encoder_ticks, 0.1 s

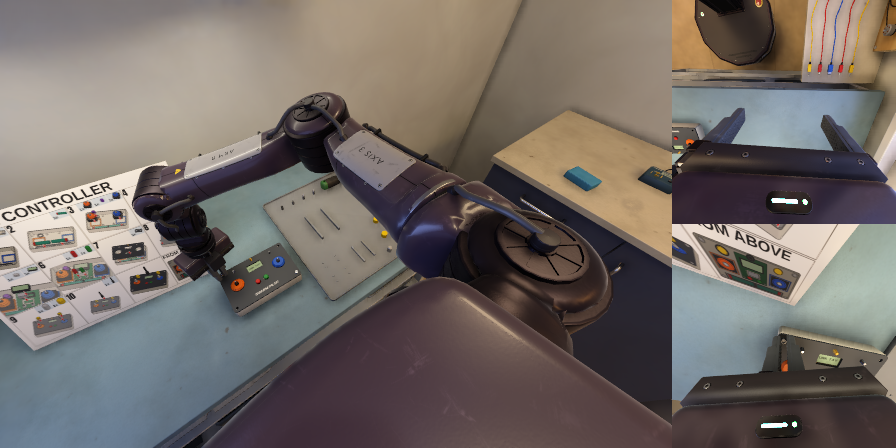R joints 87 16 -107 73 -72 2 -41, 535 -78 51, 0 0 -100, 14 -99 0, 8. L joints 149 68 -139 136 -81 19 137, 337 280 232, 0 0 -100, 24 97 0, 110. Torso joints 766. Base. Head -46 52. Camera 108 -53 650, 43 -45 -78, -72 -70 0
3036,2235,827,2876,1232,2076,1587,8,3748,2817,466,3600,1122,2263,3608,110,766,0,0,2048,1527,2635

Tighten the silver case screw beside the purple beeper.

3033,2241,833,2879,1234,2069,1913,0,3748,2816,466,3600,1123,2264,3608,110,765,0,0,2048,1527,2635
